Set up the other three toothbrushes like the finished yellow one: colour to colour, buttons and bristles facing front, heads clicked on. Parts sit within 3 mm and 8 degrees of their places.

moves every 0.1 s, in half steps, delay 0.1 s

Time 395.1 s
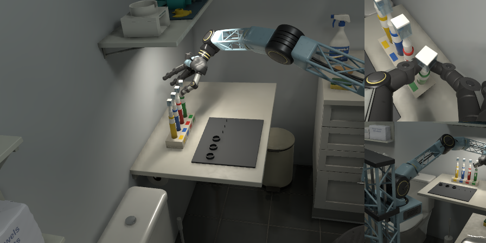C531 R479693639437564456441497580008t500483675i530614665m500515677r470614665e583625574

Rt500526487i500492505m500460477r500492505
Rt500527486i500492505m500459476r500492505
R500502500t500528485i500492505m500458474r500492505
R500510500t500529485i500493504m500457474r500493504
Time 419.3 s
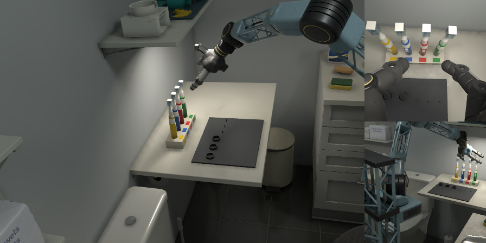C531 R498673616439576521529496596059t500458676i530625657m500541678r470624657e594581507

hold
hold
hold
hold
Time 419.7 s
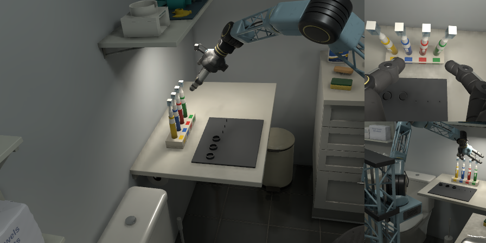C531 R498673616439577521529497596069t500453676i530625657m500545678r470624657e593581507

hold
hold
hold
hold
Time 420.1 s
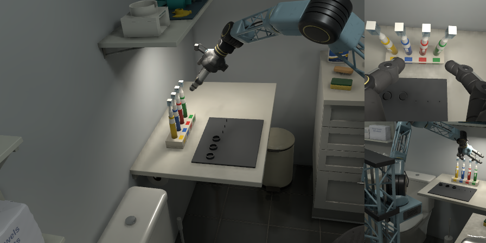C531 R498673616439577521529497596069t500453676i530625657m500545678r470624657e593581507

hold
hold
hold
hold
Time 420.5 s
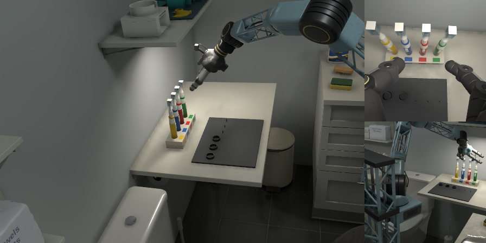C531 R498673616439577521529497596069t500453676i530625657m500545678r470624657e593581507

done
